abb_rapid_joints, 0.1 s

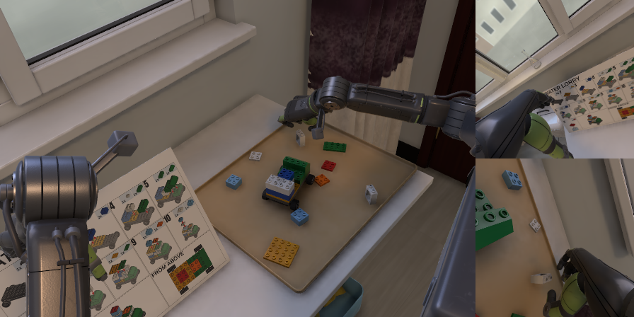R joints 27 58 -25 92 36 -61 2, 535 -480 58, 6 -42 -91, 99 16 -1, 26, tips 16 18 107, 16 75 107, 6 43 74, -10 41 66, -22 39 59. L joints 95 48 -59 97 70 -98 42, 532 248 366, 0 0 -100, -100 0 0, 96, tips 15 12 123, 21 -106 124, 4 -106 125, -13 -107 122, -28 -104 102. Torso joints 371. Base. Camera 116 385 835, 45 -59 -67, -84 -53 -9
T_ROB_R: MoveAbsJ [27.0,58.3,-25.1,91.9,35.7,-61.4,2.3], vmax, fine, tool0;
T_ROB_R: g_MoveTo 26.0;
T_ROB_R: Set_thumb [15.9,18.3,106.5];
T_ROB_R: Set_index [16.2,75.4,107.4];
T_ROB_R: Set_middle [6.3,43.3,74.3];
T_ROB_R: Set_ring [-9.7,40.6,66.3];
T_ROB_R: Set_little [-21.7,39.4,59.3];
T_ROB_L: MoveAbsJ [94.9,48.2,-59.4,97.1,70.0,-97.7,42.0], vmax, fine, tool0;
T_ROB_L: g_MoveTo 96.0;
T_ROB_L: Set_thumb [15.1,12.0,123.1];
T_ROB_L: Set_index [21.1,-105.6,124.2];
T_ROB_L: Set_middle [4.0,-106.2,125.3];
T_ROB_L: Set_ring [-12.5,-106.9,121.5];
T_ROB_L: Set_little [-28.1,-104.4,102.2];
Set_torso [370.8];
Set_base [0.0,0.0,0.0];

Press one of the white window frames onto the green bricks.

T_ROB_R: MoveAbsJ [27.7,61.2,-24.3,86.4,55.5,-55.1,-15.3], vmax, fine, tool0;
T_ROB_R: g_MoveTo 26.3;
T_ROB_R: Set_thumb [15.7,18.1,106.4];
T_ROB_R: Set_index [15.9,76.1,107.3];
T_ROB_R: Set_middle [6.3,43.7,73.8];
T_ROB_R: Set_ring [-9.7,40.7,66.4];
T_ROB_R: Set_little [-20.7,39.5,59.0];
Set_base [0.1,0.0,0.0];
